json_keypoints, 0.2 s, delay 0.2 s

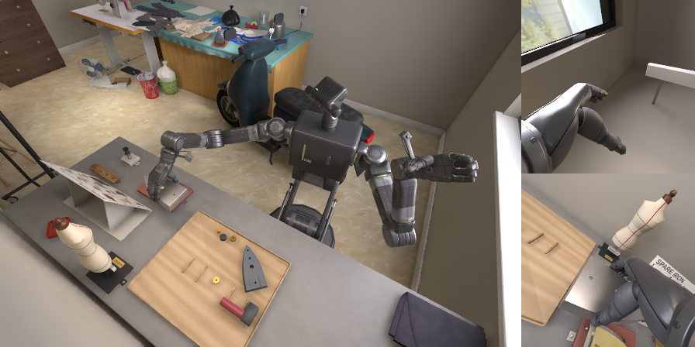R 516 -529 216, 4 3 -100, 99 -14 4, 96, tips 14 -11 123, 21 105 124, 4 102 126, -12 100 122, -28 98 106. L 412 308 663, 84 -32 44, 0 -81 -59, 96, tips 15 12 123, 21 -106 124, 4 -106 125, -13 -107 122, -28 -104 102. Base. Camera 978 92 1088, -62 -26 -74, -42 91 3
{"right": {"points": [511.2, -533.1, 335.6, 458.7, -521.5, 213.7, 573.5, -537.3, 217.9], "thumb": [14.1, -10.9, 122.9], "index": [20.8, 104.7, 124.4], "middle": [4.5, 102.3, 125.7], "ring": [-11.9, 100.2, 121.7], "little": [-28.1, 98.0, 105.6]}, "left": {"points": [311.2, 346.7, 610.5, 411.6, 261.1, 629.3, 411.8, 355.0, 697.4], "thumb": [15.0, 12.0, 123.1], "index": [21.1, -105.7, 124.2], "middle": [4.0, -106.2, 125.3], "ring": [-12.6, -106.9, 121.5], "little": [-28.1, -104.4, 102.2]}, "base": [0.0, 0.0, 0.000]}

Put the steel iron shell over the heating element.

{"right": {"points": [511.6, -532.2, 336.4, 464.8, -521.7, 214.7, 568.2, -535.8, 218.5], "thumb": [12.1, 7.4, 124.9], "index": [20.5, 92.0, 127.4], "middle": [5.4, 87.5, 126.1], "ring": [-12.2, 93.0, 123.2]}, "left": {"points": [311.6, 347.5, 610.1, 412.1, 262.0, 629.1, 412.3, 356.0, 697.0]}, "base": [9.6, 30.3, -0.206]}
